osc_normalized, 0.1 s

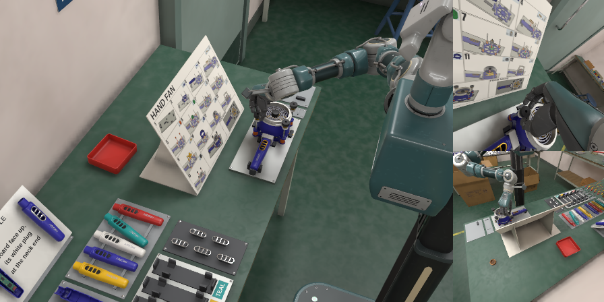R 468 -314 857, 1 0 -100, 63 -78 0, 26, tips 13 26 124, 24 68 126, 7 67 125, -10 42 57, -22 41 52. Base. Camera 181 906 1963, 21 -66 -72, -94 -35 5

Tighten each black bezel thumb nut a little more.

[0.002, -0.001, 0.003, -0.004, 0.005, 0.056, 0.43, 0.004, -0.007, 0.000, 0.000, 0.000, 0.000, 0.000, 0.000, 0.000, 0.000, 0.002, 0.012, 0.002, -0.003, 0.010, 0.000, 0.000, 0.000]
